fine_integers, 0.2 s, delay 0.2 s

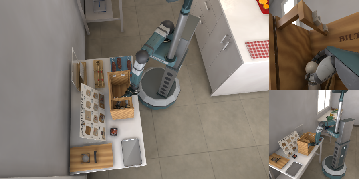R 115 662 864, -35 83 -43, 69 54 48, 43, tips 16 18 124, 21 75 125, 4 75 125. Base. Camera -190 1060 2426, 18 -36 -92, -89 -46 1
11549,66226,86413,-6621,-20868,-10557,4275,1576,1752,12449,2112,7526,12535,407,7530,12538,0,0,0

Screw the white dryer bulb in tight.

11235,66334,86680,-3240,-29196,-7781,4478,1562,1716,12441,2104,7609,12530,410,7626,12534,9,0,3
